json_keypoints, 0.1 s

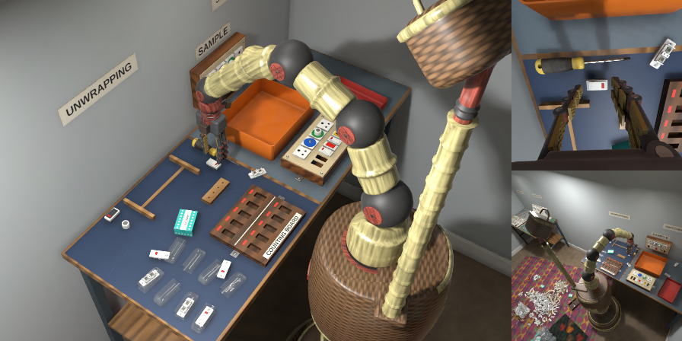R 593 -339 71, 1 0 -100, -93 36 -1, 56. Base. Camera 138 915 1474, 16 -64 -75, -97 -24 0
{"arm": {"points": [592.7, -339.2, 191.5, 628.8, -352.7, 71.7, 558.1, -325.5, 71.3]}, "base": [0.0, 0.0, 0.000]}

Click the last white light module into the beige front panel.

{"arm": {"points": [592.5, -339.1, 182.2, 628.5, -352.5, 62.3, 557.8, -325.3, 62.0]}, "base": [0.0, 0.1, 0.000]}
